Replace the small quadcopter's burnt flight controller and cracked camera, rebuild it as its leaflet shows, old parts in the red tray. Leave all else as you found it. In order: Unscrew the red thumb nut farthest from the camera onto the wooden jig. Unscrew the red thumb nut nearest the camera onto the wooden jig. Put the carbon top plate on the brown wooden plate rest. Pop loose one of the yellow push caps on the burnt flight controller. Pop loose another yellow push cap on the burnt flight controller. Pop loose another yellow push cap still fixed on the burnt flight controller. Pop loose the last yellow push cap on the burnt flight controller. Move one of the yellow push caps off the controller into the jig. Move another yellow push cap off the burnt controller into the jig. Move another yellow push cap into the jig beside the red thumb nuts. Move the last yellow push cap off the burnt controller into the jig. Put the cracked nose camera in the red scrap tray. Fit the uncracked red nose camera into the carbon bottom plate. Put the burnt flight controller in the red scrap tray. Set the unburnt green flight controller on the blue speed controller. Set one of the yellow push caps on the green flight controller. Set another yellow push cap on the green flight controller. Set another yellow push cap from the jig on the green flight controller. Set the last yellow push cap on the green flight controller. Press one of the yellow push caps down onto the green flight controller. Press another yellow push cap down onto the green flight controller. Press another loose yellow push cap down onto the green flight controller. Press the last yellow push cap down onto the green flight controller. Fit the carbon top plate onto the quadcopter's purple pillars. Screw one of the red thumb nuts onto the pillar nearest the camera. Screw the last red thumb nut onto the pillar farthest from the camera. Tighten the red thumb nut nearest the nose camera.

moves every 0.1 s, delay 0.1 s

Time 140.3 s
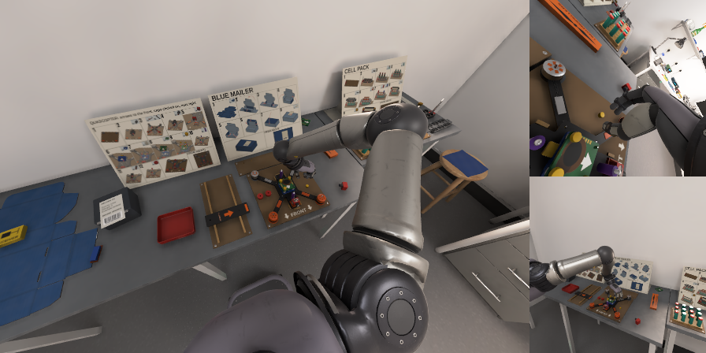C556 R538651349500600500597500526022t512522604i520557605m506557605r492534555e560559310 E478555

R470498504500437500500e512492492
R474499503500445500500e513494492
R479500502500457500500e511497494
R484502501500468500500
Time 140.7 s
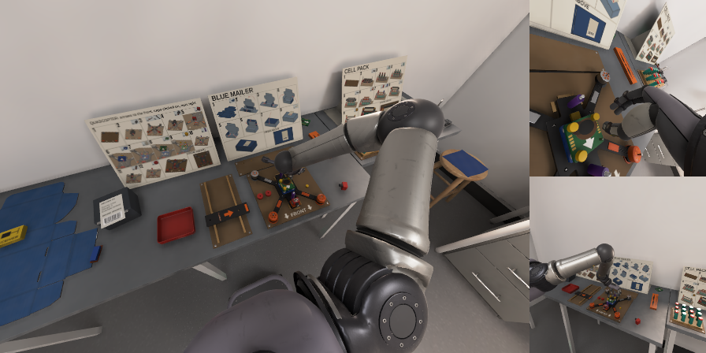C556 R529651351500600500560500580022t512522604i520557605m506557605r492534555e563556307 E478555

R490502500500481500500
R495501500500490500500
hold
hold
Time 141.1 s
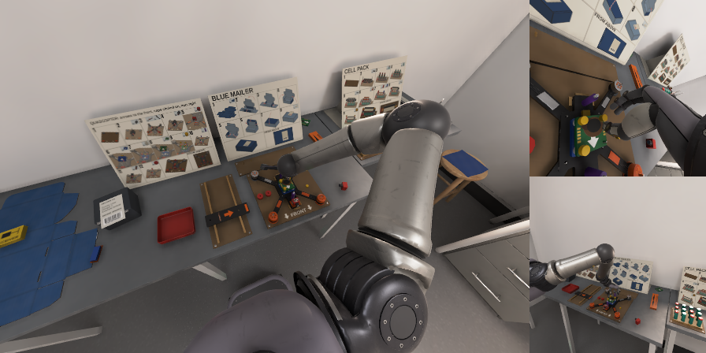C556 R526652351500600500541500591022t512522604i520557605m506557605r492534555e565555306 E478555

hold
hold
R500507500
R501514501500500501500
R500518500
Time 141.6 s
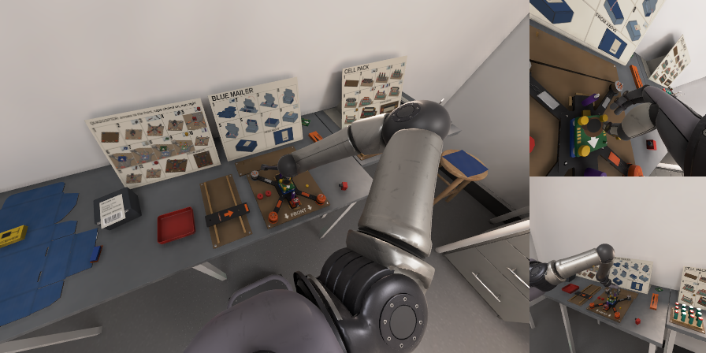C556 R526653351500600500540500592022t512522604i520557605m506557605r492534555e565556307 E478555

R500517500t500504500i500496500m500495500
Ri500495500
R500506499t500504500i500495500m500494500
Rt500504500i500495500m500495500
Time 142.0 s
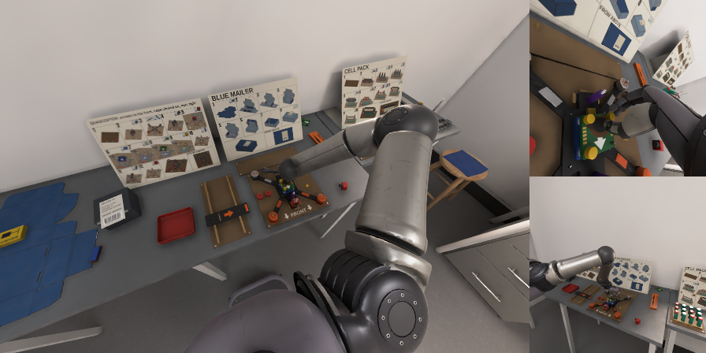C556 R526658351499600500540500592015t512525604i520553605m506553605r492534555e564559308 E478555

Ri500496500
Rt500504500i500497500
R499499499t500502500m499498499
Rt501507498i499497499m499496498r500500498
